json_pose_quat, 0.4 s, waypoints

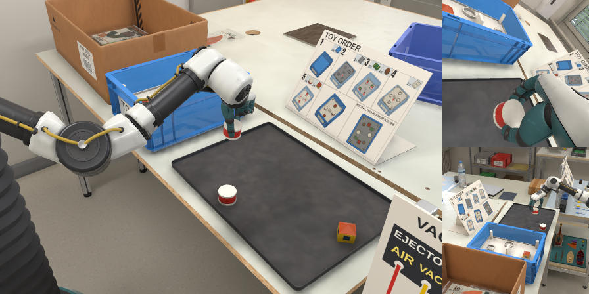R 510 -551 189, 11 2 -99, 89 44 11, 40, tips 15 19 124, 24 74 125, 6 74 125, -10 43 56, -22 42 51. Base. Camera -231 -1023 746, 67 46 -58, 56 -83 -1
{"arm": {"position": [0.510, -0.551, 0.189], "rotation": [0.039, 0.527, 0.848, 0.039], "gripper": 0.040, "thumb": [0.015, 0.019, 0.124], "index": [0.024, 0.074, 0.125], "middle": [0.006, 0.074, 0.125], "ring": [-0.010, 0.043, 0.056], "little": [-0.022, 0.042, 0.051]}, "base": [0.000, 0.000, 0.000]}

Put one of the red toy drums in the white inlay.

{"arm": {"position": [0.607, -0.434, 0.222], "rotation": [0.033, 0.568, 0.823, 0.001], "gripper": 0.025, "thumb": [0.015, 0.032, 0.121], "index": [0.023, 0.066, 0.124], "middle": [0.006, 0.067, 0.123], "little": [-0.021, 0.041, 0.051]}}
